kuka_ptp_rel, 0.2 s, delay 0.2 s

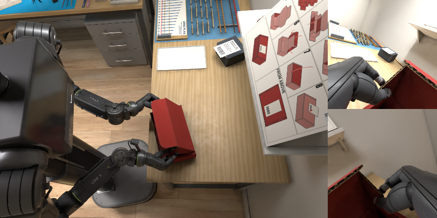R joints -24 12 -32 117 -70 -48 150, 401 -107 931, 83 42 -37, 46 -89 1, 0, tips 14 34 104, 16 47 106, 6 37 53, -8 35 47, -18 35 42. L joints -24 12 -36 117 -74 -56 154, 391 105 933, 86 -35 -37, -38 -93 -1, 0, tips 14 -33 104, 14 -45 106, 5 -38 53, -9 -36 47, -18 -35 43. Torso joints 840. Base. Camera 409 -300 1723, -2 44 -90, 98 -16 -10

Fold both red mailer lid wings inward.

R: PTP_REL {A1 -0.54, A2 0.08, A3 -0.03, A4 -0.98, A5 -0.70, A6 0.27, A7 0.74}
L: PTP_REL {A1 -0.41, A2 -0.22, A3 -0.07, A4 -1.18, A5 -0.75, A6 -0.16, A7 0.55}
